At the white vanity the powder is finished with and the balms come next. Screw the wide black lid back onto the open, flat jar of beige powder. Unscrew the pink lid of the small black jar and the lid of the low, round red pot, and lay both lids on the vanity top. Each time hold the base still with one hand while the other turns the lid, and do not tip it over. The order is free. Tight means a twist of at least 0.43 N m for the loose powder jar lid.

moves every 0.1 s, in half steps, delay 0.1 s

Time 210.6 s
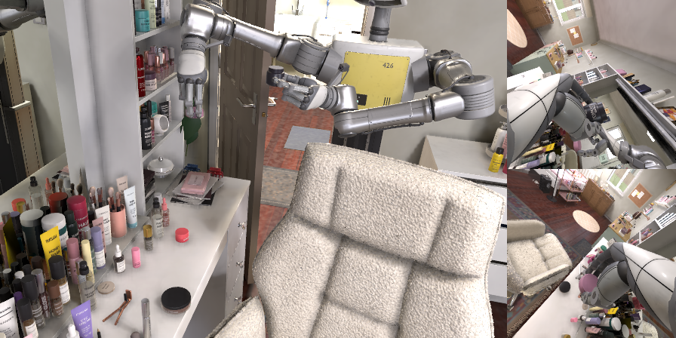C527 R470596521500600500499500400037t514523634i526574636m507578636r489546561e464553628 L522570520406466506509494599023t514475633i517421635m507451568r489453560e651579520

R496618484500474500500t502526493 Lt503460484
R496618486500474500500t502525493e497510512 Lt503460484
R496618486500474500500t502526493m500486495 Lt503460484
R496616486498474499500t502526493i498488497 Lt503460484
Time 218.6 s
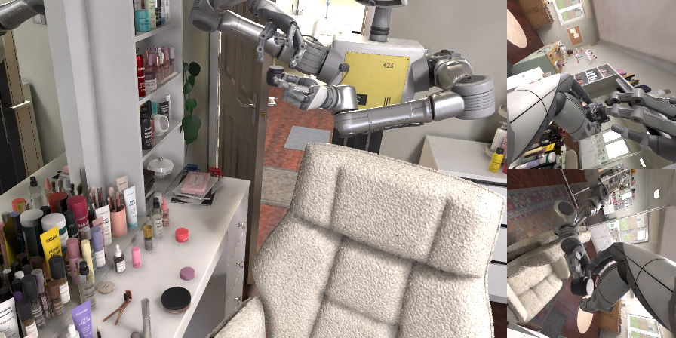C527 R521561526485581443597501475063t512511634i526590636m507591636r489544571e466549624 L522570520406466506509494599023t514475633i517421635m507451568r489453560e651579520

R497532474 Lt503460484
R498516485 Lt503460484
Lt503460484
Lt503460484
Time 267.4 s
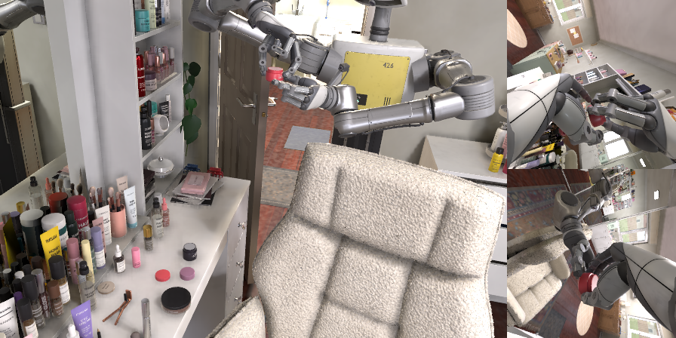C527 R520566522486581443597500476038t514522634i526576635m507577635r489546560e466549623 L522570520406466506509494599042t512490633i517408635m507454579r489455569e651579520

Rt501530491 Lt500499501
Rt501530491
Rt501531491i498484496m500484494
Rt501532490
Rt501532490e496506528
Rt501531490e493516523
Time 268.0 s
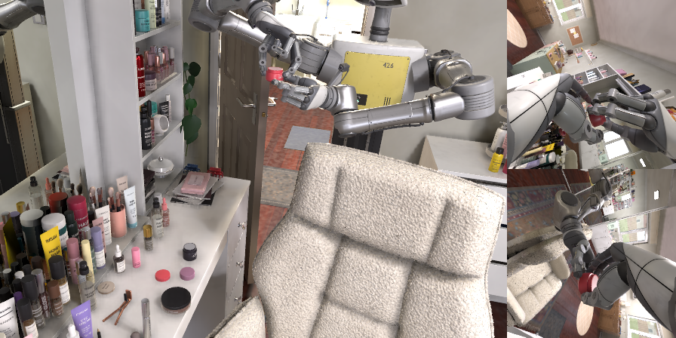C527 R520566522486581443597500476038t514522634i525576635m507577635r489546560e466549623 L522570520406466506509494599041t512489634i516410635m507453580r489456571e651579520

Rt501531491e490524520
Rt501531491e490522518
Rt501531491e491522516
Rt501531491e492524514
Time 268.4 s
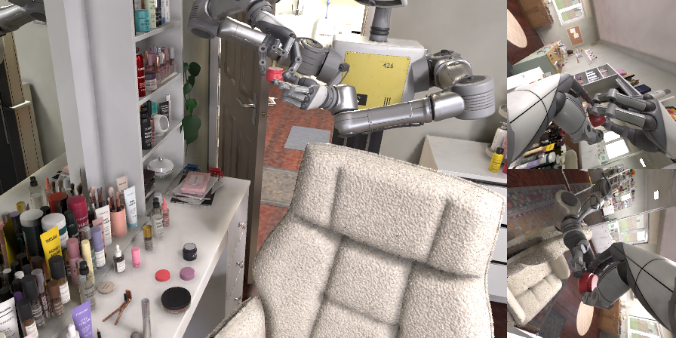C527 R520566522486581443597500476038t514522634i526576635m507577635r489546560e465555621 L522569520406466506509494599041t512489634i516410635m507453580r489456571e651579520

R504500495t501531491e491530510
Rt500530491e493532504
Rt500530491e492540500
Rt500530491e493546494
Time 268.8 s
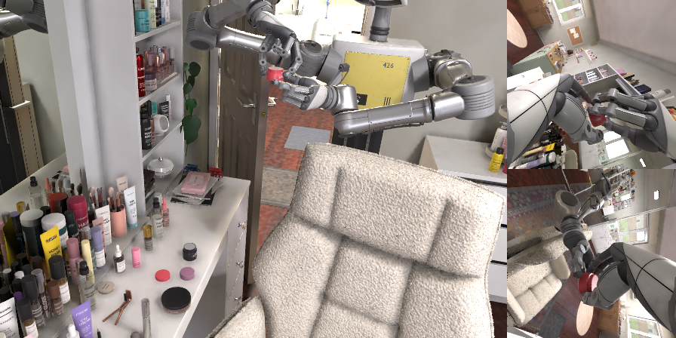C527 R521566522486581443597500476038t514522634i526576635m507577635r489546560e463564615 L522570520406466506509494599041t512489634i516410635m507453580r489456571e651579520

Rt500530491e496530501
Rt500530491
Rt500530491
Rt500530491
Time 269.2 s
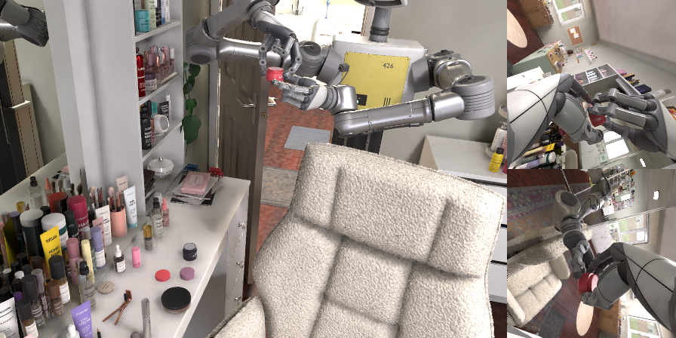C527 R520566522486581443597500476038t514522634i526576635m507577635r489546560e463573609 L522570520406466506509494599041t512489634i516410635m507453580r489456571e651579520

Rt500530491
Rt500530491
R487502496t500530491
R468502497t500530491
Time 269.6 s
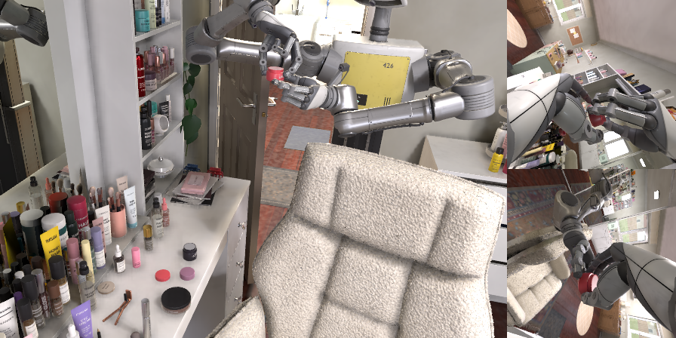C527 R521566522486581443597500476038t514522634i526576635m507577635r489546560e463573609 L522569520406466506509494599041t512489634i516410635m507453580r489456571e651579520

R442500499t500530491
R421496500t500530491
R402494498t500530491
R394494498t500530491
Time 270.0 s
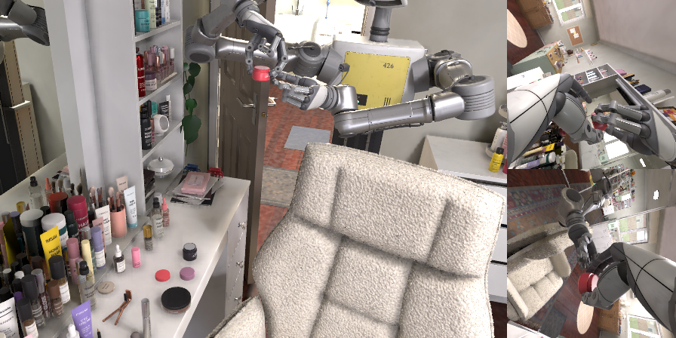C527 R509566523486581443597500476038t514522634i526576635m507577635r489546560e462573615 L522570520406466506509494599041t512489634i516410635m507453580r489456571e651579520

R390496499t500530491
R389502501t500530491
R394520504500500500500t500530491
R403546511t500530491
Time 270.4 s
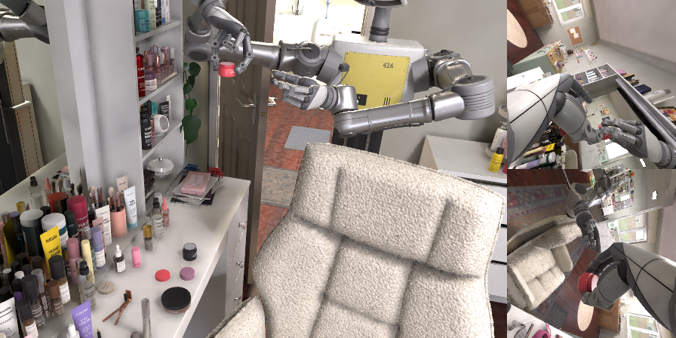C527 R487566524487581442597499477038t514522634i526576635m507577635r489546560e461573621 L522570520406466506509494599041t512489634i516410635m507453580r489456571e651579520

R420570516t500530491
R440588520t500530491
R461600520501500502500t500530491
R475606520t500530491
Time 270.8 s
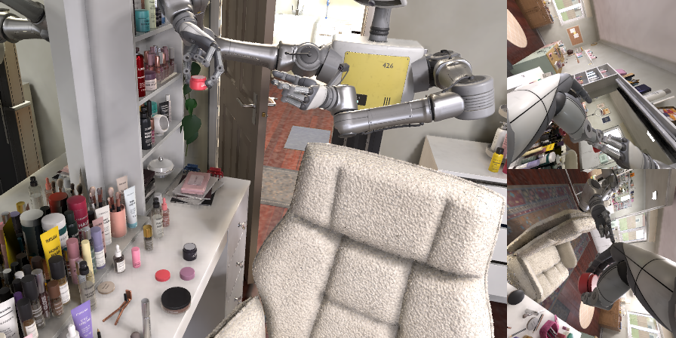C527 R471579528487580442597499477038t514522634i526576635m507577635r489546560e460577631 L522570520406466506509494599041t512489634i516410635m507453580r489456571e651579520

R482608520502500501500t500530491
R486610521t500530491
R485610523502498501500t500530492e503572566
R484612525t499530492i499484496e507572567
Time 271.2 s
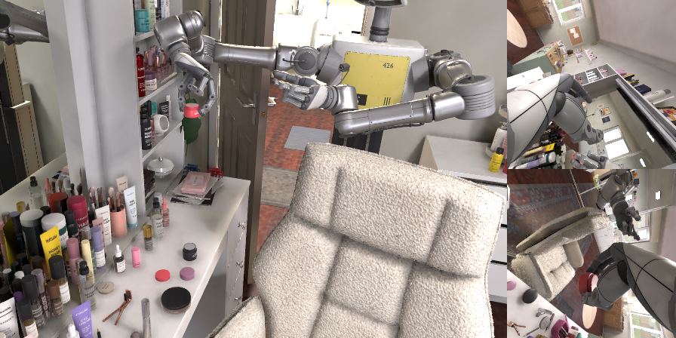C527 R466600534487580442597500478038t514522634i526576635m507577635r489546560e459586642 L522569520406466506509494599041t512489634i516410635m507453580r489456571e651579520

R486610525t499530491e510570564
R487610523t499530491i498485496m499485495e514566567
R487610523t499530491
R487610523t499530491
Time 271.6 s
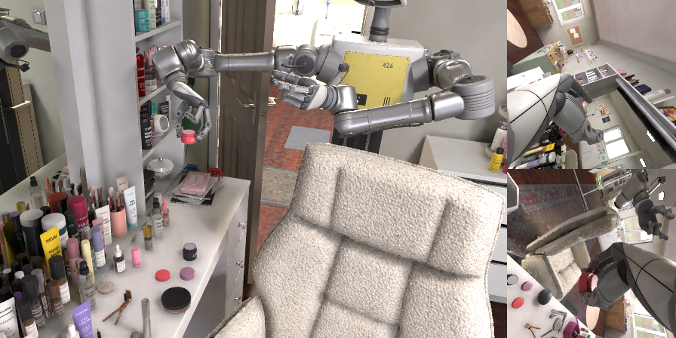C527 R463623541487580442598500478038t514522634i527576635m507577635r489546560e461599650 L522570520406466506509494599041t512489634i516410635m507453580r489456571e651579520

R487610523t500531491
R487610523t500531491e523554557
R486612525t500531491e523548555
R486610525t500531491i498484496e525546551
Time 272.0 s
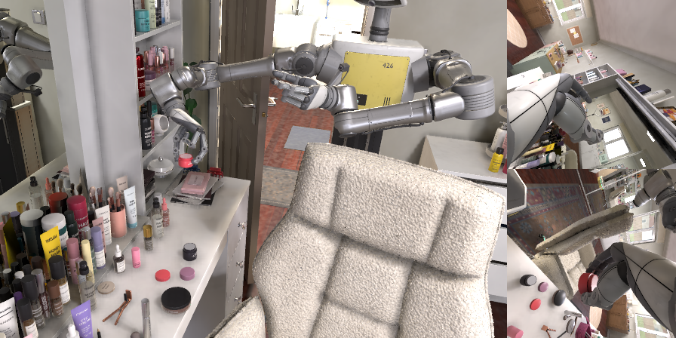C527 R460645547488581442598500479038t514522634i526576635m507577635r489546560e464612656 L522570520406466506509494599041t512489634i516410635m507453580r489456571e651579520

R486610525t500531491
R486610525502498501500t499531491
R487610523t499531491
R487610521t499531491
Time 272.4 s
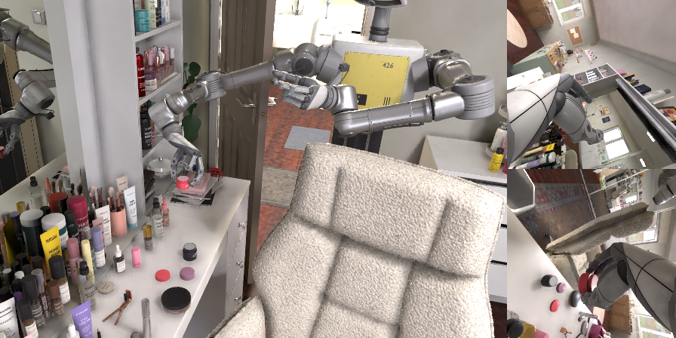C527 R457668553488581442598500479038t514522634i526576635m507577635r489546560e469623660 L522569520406466506509494599041t512489634i516410635m507453580r489456571e651579520

R490612518t499531491i498485496
R494612515t499531491e527540523
R495612509t499531491e525538514
R497610503t499531491e527540508
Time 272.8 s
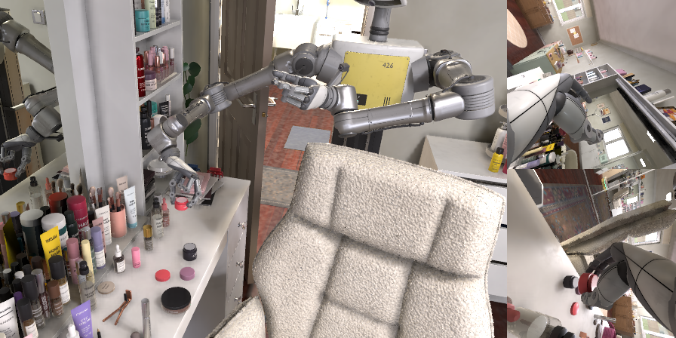C527 R455690557488581442598500480038t514522634i526576635m507577635r489546560e474634659 L522570520406466506509494599041t512489634i516410635m507453580r489456571e651579520

R500602500t499531491e527540502
R501592498t499531491e525534501
R501572498t499531491e519524506
R501552498t499531491
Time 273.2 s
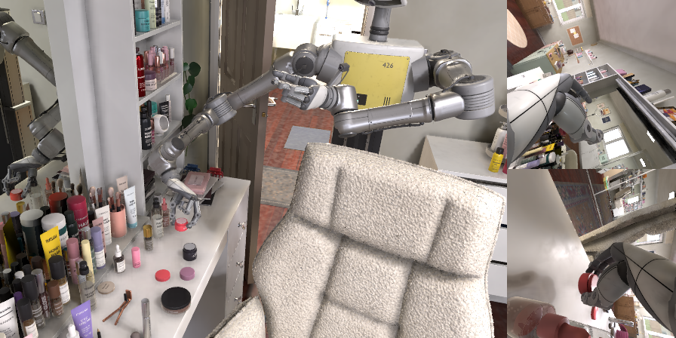C527 R454711558489581442598500480038t514522634i526576635m507577635r489546560e479643654 L522569520406466506509494599041t512489634i516410635m507453580r489456571e651579520

R499536498t499531491
R501528498t499531491
R501518498t499531491
Rt499531491
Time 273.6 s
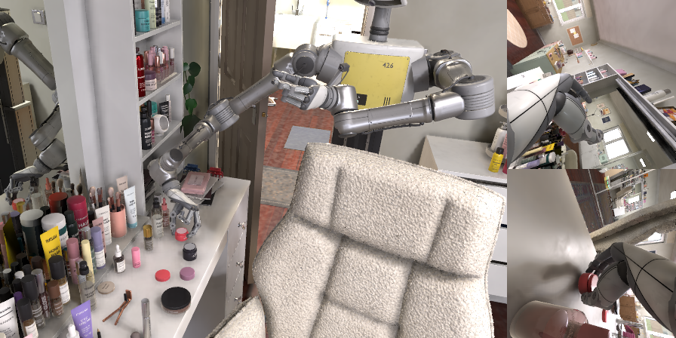C527 R454720558488581442598500480038t514522634i526576635m507577635r489546560e481647651 L522570520406466506509494599041t512489634i516410635m507453580r489456571e651579520

Rt499531491
Rt499531491i498484496
Rt499528492i498486496m500486495
Rt499513497i499494498m500494498
Rt500499500i500501500m499500500
Rm500501500
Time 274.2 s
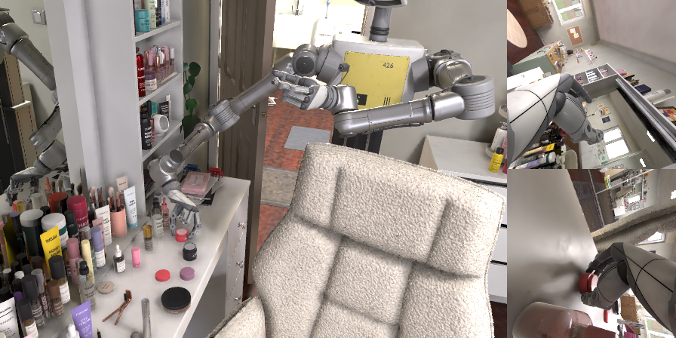C527 R454720558488581443598500480038t514522634i526576635m507577635r489546560e481647650 L522570520406466506509494599041t512489634i516410635m507453580r489456571e651579520

Rm500501500
Rt500501500i500501500m500501500
Rt500499500i500503500m500502500
Rt499496500i500507500m500505500r500499502
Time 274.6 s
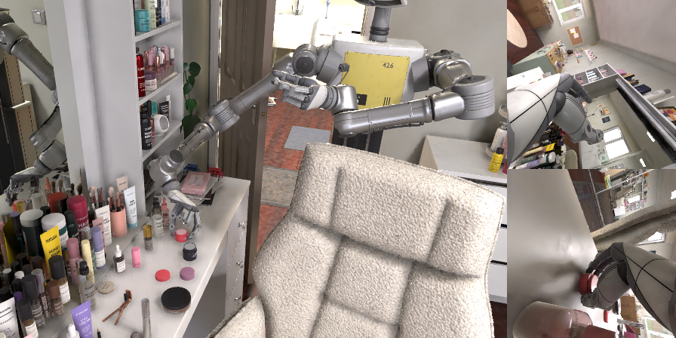C527 R454720558488581443598500479042t513519634i526577635m507578636r489546560e481647650 L522570520406466506509494599041t512489634i516410635m507453580r489456571e651579520

Rt499493500i500512500m500508500r500498505
Rt499492500i500515500m500510500r500499506
Rr500499506
Rt500498500i500503500r500499506
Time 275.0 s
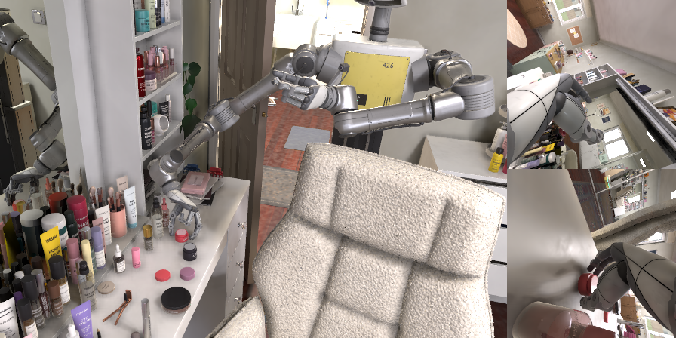C527 R454720558488581443598500480058t512513634i526589635m507586636r489545564e481647650 L522570520406466506509494599041t512489634i516410635m507453580r489456571e651579520

Ri500498500r500499505
R499492502
R502476507i500498500
R504456516
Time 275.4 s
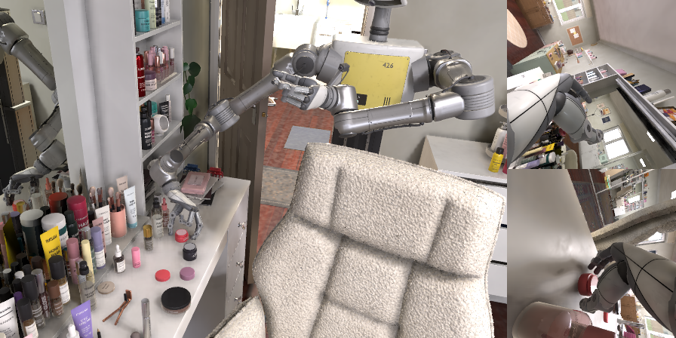C527 R454720558488581443598500479063t512511634i526591635m507590636r489544571e481647651 L522570520406466506509494599041t512489634i516410635m507453580r489456571e651579520

R506442523
R505432526
R507428527
R507428525e488448576
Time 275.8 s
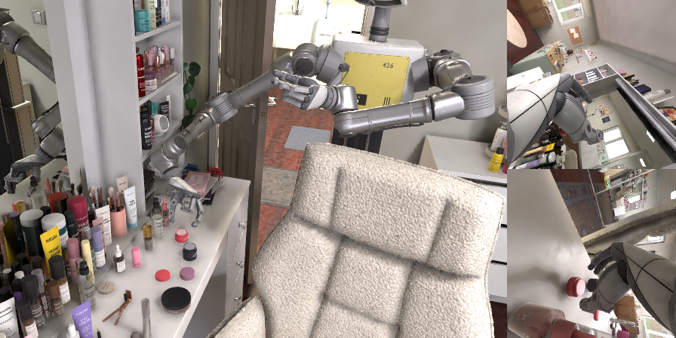C527 R455708563487581443598500479063t512511634i526591635m507590636r489544571e479641660 L522569520406466506509494599041t512489634i516410635m507453580r489456571e651579520

R507428525e491446572
R505430525e494448569
R506432523e500454565
R507446519e502460557
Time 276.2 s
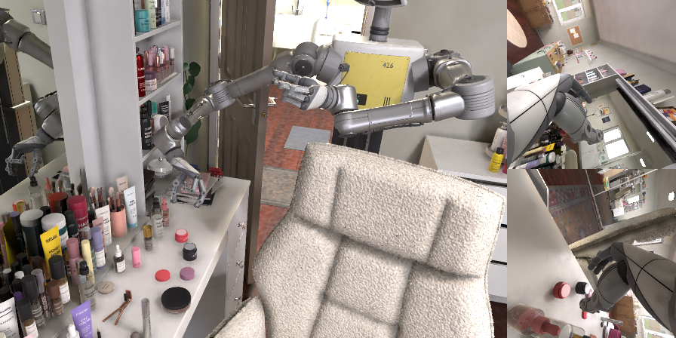C527 R456692569487581443598501479063t512511634i526591635m507590636r489544571e476632670 L522569520406466506509494599041t512489634i516410635m507453580r489456571e651579520

R505460512
R503480505
hold
hold
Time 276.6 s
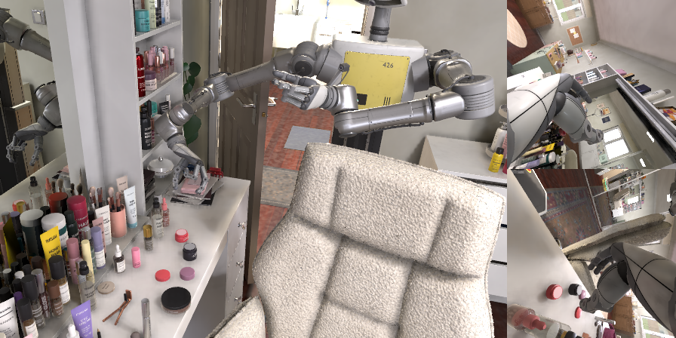C527 R457683573488581443598500479063t512511634i526591635m507590636r489544571e475626675 L522569520406466506509494599041t512489634i516410635m507453580r489456571e651579520

hold
hold
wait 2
R501506498
hold
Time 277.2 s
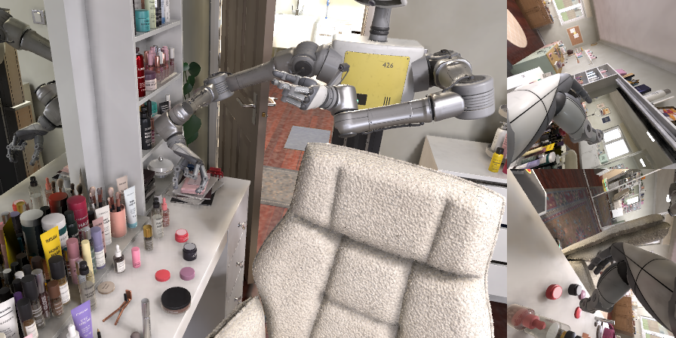C527 R457683573488581443598500479063t512511634i526591635m507590636r489544571e475626675 L522569520406466506509494599041t512489634i516410635m507453580r489456571e651579520

hold
hold
hold
hold
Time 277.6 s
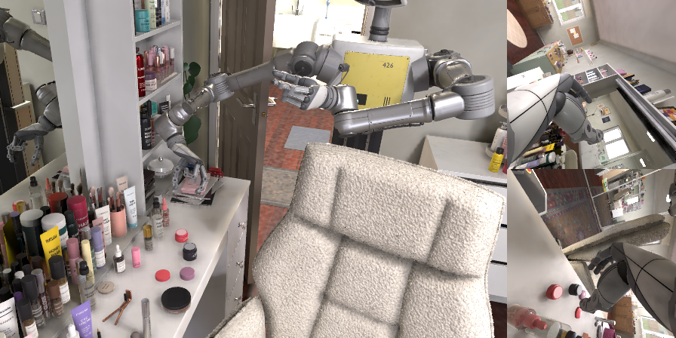C527 R457683573488581443598500479063t512511634i526591635m507590636r489544571e475626675 L522570520406466506509494599041t512489634i516410635m507453580r489456571e651579520

hold
hold
hold
hold
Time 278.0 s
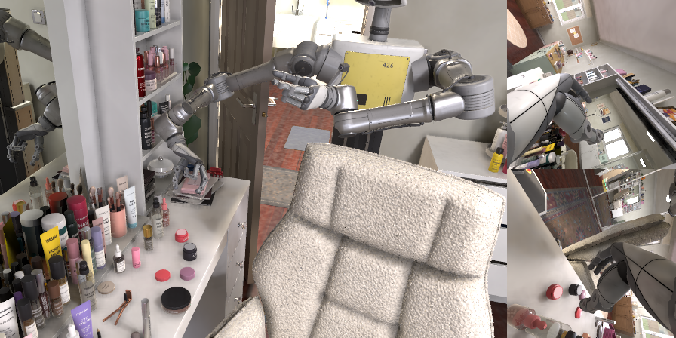C527 R457683573488581443598500479063t512511634i526591635m507590636r489544571e475626675 L522570520406466506509494599041t512489634i516410635m507453580r489456571e651579520

done
